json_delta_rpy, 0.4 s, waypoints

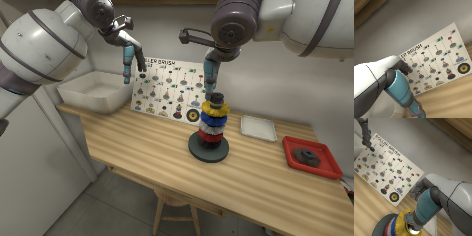R 738 28 1032, 7 0 -100, 100 6 7, 52, tips 25 19 154, 34 92 155, 9 92 155. L 791 341 1038, 0 0 -100, -100 0 0, 119, tips 22 14 152, 30 -130 154, 6 -130 154. Camera 259 23 1255, 77 20 -60, 25 -97 0

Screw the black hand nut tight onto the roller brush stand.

{"right": {"position": {"x": 19.1, "y": -37.6, "z": 0.2}, "rotation": {"roll": 0.1, "pitch": -0.2, "yaw": 2.4}, "grip": 0.36, "thumb": {"thumb_x": -4.8, "thumb_y": 9.7, "thumb_z": -1.6}, "index": {"index_x": 0.0, "index_y": -0.8, "index_z": -0.5}, "middle": {"middle_x": 0.0, "middle_y": 0.1, "middle_z": 0.0}}, "left": {"position": {"x": 0.3, "y": -1.4, "z": 0.3}}}
